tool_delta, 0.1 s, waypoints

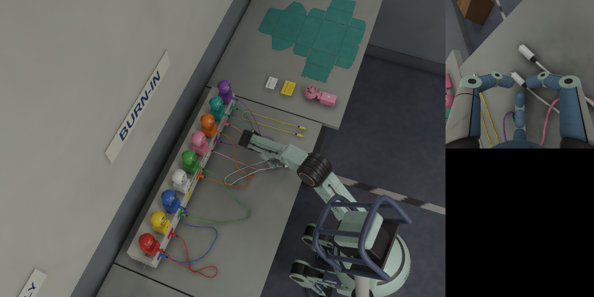R 187 1852 950, 60 80 8, -79 60 -11, 23, tips 0 -19 133, 17 10 133, -17 10 133. Base. Camera 1868, -4 88 47, 100 4 0

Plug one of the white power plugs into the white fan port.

R500503508500500500488t500507500i495496500m506496500 B500500500
